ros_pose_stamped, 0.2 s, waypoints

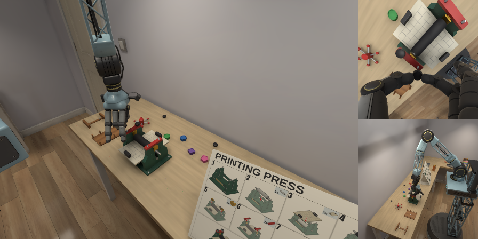R 530 92 167, 0 -1 -100, -85 -52 1, 15, tips 0 -22 158, 30 95 176, 0 17 160, -30 106 172. Base. Camera 148 -519 640, 66 50 -56, 58 -81 -3
pose: {position: {x: 0.5301, y: 0.0918, z: 0.1669}, orientation: {x: 0.873, y: -0.487, z: 0.000, w: 0.003}}
gripper: {position: 0.0153}
thumb: {thumb_x: 0.0000, thumb_y: -0.0219, thumb_z: 0.1579}
index: {index_x: 0.0303, index_y: 0.0950, index_z: 0.1759}
middle: {middle_x: 0.0000, middle_y: 0.0167, middle_z: 0.1604}
ring: {ring_x: -0.0303, ring_y: 0.1058, ring_z: 0.1717}
base: {forward: 0.0000, left: 0.0000, turn_left: 0.000}

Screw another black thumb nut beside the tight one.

pose: {position: {x: 0.5302, y: 0.0921, z: 0.1629}, orientation: {x: 0.874, y: -0.486, z: -0.001, w: 0.000}}
gripper: {position: 0.0006}
thumb: {thumb_x: 0.0000, thumb_y: -0.0159, thumb_z: 0.1546}
index: {index_x: 0.0303, index_y: 0.0949, index_z: 0.1759}
middle: {middle_x: 0.0000, middle_y: 0.0070, middle_z: 0.1557}
ring: {ring_x: -0.0303, ring_y: 0.1081, ring_z: 0.1702}
